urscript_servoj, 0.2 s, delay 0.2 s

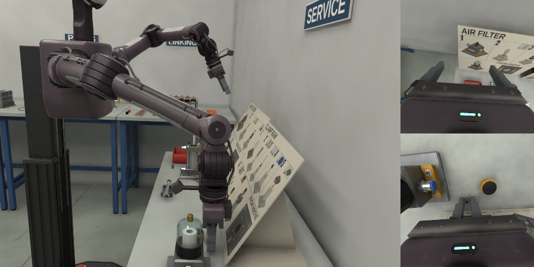R joints 92 54 -122 56 -64 18 95, 528 -518 18, 1 0 -100, 0 100 0, 15. L joints 132 44 -119 94 -71 9 -39, 611 251 324, 45 2 -89, 4 -100 0, 110. Torso joints 764. Base. Camera 485 -1217 462, 1 97 -23, 100 0 4
servoj([1.6110, 0.9511, -2.1378, 0.9718, -1.1187, 0.3084, 1.6544]) # right
rq_move(219) # right
servoj([2.3046, 0.7623, -2.0774, 1.6354, -1.2461, 0.1536, -0.6803]) # left
rq_move(0) # left
set_torso([0.764])
set_base([0.000, 0.000, 0.0000])

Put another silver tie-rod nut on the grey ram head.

servoj([1.6139, 0.9545, -2.1357, 0.9817, -1.1209, 0.3032, 1.6587]) # right
rq_move(255) # right
set_base([0.000, 0.000, 0.0001])
